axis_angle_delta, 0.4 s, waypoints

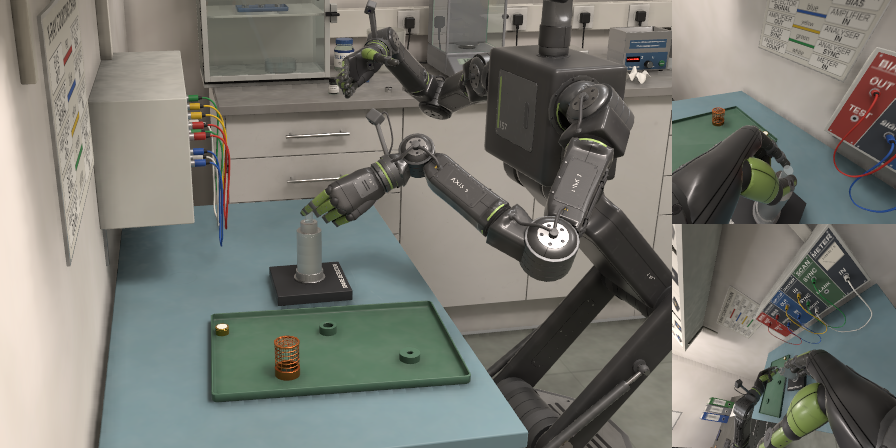R 354 -202 1145, -1 100 -6, 96 -1 -27, 96, tips 15 -12 123, 21 106 124, 4 106 125, -13 107 122, -28 104 102. L 584 134 963, 58 -57 -58, -71 -71 -2, 3, tips 17 -34 124, 16 -59 125, 6 -45 62, -10 -43 55, -22 -42 51. Base. Camera 987 1615 1519, -27 -89 -36, -96 29 0

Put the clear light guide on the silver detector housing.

right position: 0.0 0.0 0.0; rotation: -0.73 -0.69 -0.01 0.1
left position: 0.0 0.0 0.0; gripper: 1.0; thumb: 0.0 0.6 0.0; index: 0.0 -0.6 0.0; middle: 0.0 0.0 0.0; ring: 0.0 0.0 0.0; little: 0.0 0.0 0.0
base: 0.0 0.0 0.0
